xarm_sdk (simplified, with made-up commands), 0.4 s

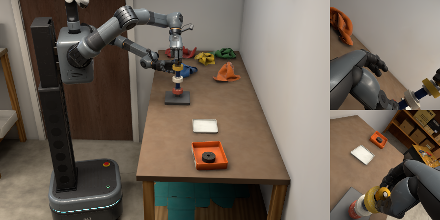R 583 -165 235, 0 1 -100, -20 -98 -1, 25, tips 17 26 123, 25 67 124, 6 67 124, -14 42 57. L 575 -12 125, 7 -100 0, -100 -7 0, 68, tips 16 -4 123, 27 -89 125, 6 -89 124, -13 -41 66. Camera 188 -1934 934, 16 86 -48, 98 -18 0
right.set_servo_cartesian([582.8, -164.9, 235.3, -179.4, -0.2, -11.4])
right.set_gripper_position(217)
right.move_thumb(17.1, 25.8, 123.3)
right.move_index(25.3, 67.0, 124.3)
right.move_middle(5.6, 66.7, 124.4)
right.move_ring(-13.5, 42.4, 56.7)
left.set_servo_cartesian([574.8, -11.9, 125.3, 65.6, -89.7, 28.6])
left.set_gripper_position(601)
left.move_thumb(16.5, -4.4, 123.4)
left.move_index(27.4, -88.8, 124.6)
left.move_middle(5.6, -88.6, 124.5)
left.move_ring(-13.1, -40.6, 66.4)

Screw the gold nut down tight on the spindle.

right.set_servo_cartesian([580.5, -165.3, 234.7, -179.6, -0.3, 7.0])
right.set_gripper_position(255)
right.move_thumb(16.8, 24.3, 123.5)
right.move_index(25.4, 69.8, 124.5)
right.move_middle(5.6, 69.5, 124.8)
right.move_ring(-13.3, 42.0, 56.9)
left.set_servo_cartesian([574.1, -12.1, 125.8, 62.6, -89.8, 31.7])
left.set_gripper_position(596)
left.move_thumb(16.7, -5.0, 123.4)
left.move_index(27.7, -89.0, 124.5)
left.move_middle(5.6, -89.3, 124.4)
left.move_ring(-13.3, -40.6, 66.5)
